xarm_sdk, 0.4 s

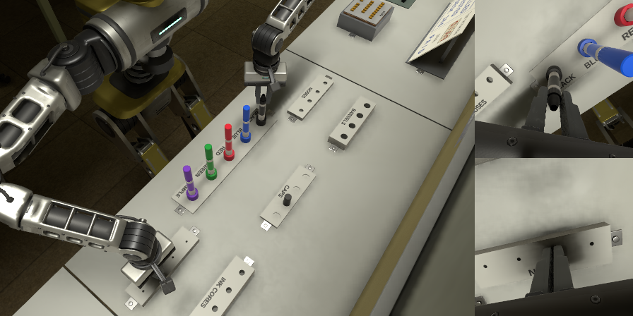R 370 -398 34, 0 0 -100, -1 -100 0, 3. L 296 139 116, 0 0 -100, -81 -59 0, 18. Base. Camera 667 -479 906, -33 43 -84, 80 60 0
right.set_servo_cartesian([369.6, -398.2, 34.1, 180.0, -0.2, -0.8])
right.set_gripper_position(21)
left.set_servo_cartesian([295.9, 139.1, 115.9, -179.8, 0.1, -54.1])
left.set_gripper_position(137)
base.move(0.0, 0.0, 0.0)

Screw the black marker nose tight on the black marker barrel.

right.set_servo_cartesian([369.6, -398.2, 34.2, 180.0, -0.2, -0.8])
right.set_gripper_position(0)
left.set_servo_cartesian([295.7, 139.2, 115.8, -179.8, 0.1, -58.6])
left.set_gripper_position(253)
